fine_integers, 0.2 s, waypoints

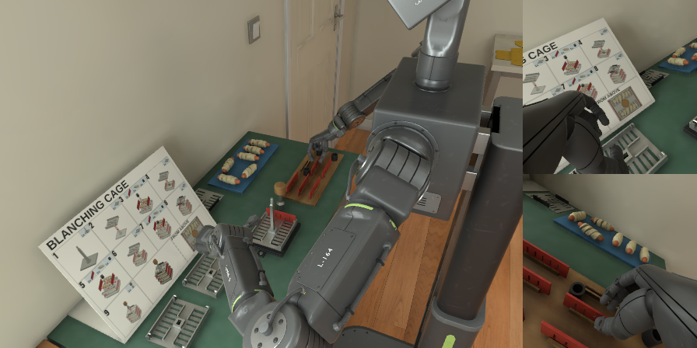R 394 -363 48, 0 25 -97, 100 -1 0, 15, tips 13 25 105, 20 53 105, 6 53 105, -8 34 55, -18 33 50. L 448 203 130, 7 -36 -93, -98 17 -14, 18, tips 14 -18 91, 14 -61 92, 5 -36 62, -8 -34 55, -18 -33 50. Base. Camera 15 759 855, 38 -71 -59, -90 -44 -5
39436,-36322,4807,-20946,-20759,-2722,1529,1271,2545,10476,2022,5329,10496,561,5339,10547,-817,3372,5521,-1820,3292,4957,44796,20339,13010,18619,-22591,4852,1832,1405,-1795,9089,1425,-6130,9203,504,-3643,6223,-847,-3352,5516,-1815,-3269,5005,0,0,0

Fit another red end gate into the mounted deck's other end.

39415,-36070,3540,-20960,-20767,-2724,1528,1269,2468,10435,2024,5333,10495,561,5375,10484,-820,3364,5522,-1805,3290,4957,44782,20330,13011,18616,-22589,4858,1851,1398,-1802,9088,1423,-6145,9197,505,-3656,6168,-827,-3335,5430,-1797,-3310,4991,-9,11,0
